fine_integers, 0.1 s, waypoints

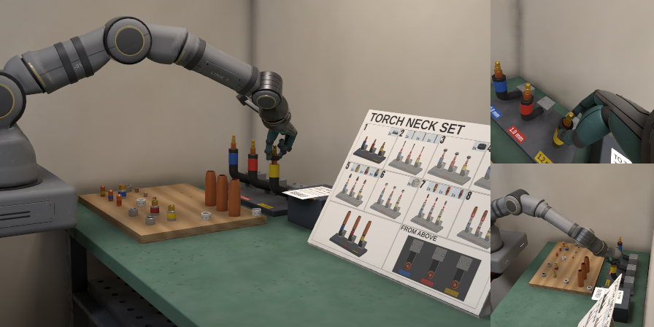R 681 2 137, -4 43 -90, 99 14 2, 12, tips 14 22 104, 13 55 105, 6 37 56. Base. Camera -169 -1265 396, 51 84 -18, 86 -52 1
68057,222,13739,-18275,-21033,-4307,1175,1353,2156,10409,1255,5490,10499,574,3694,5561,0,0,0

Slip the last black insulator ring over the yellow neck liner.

68074,259,12709,-18269,-21035,-4305,0,1353,2706,10335,1299,5018,10379,570,3687,5523,-2,-4,1
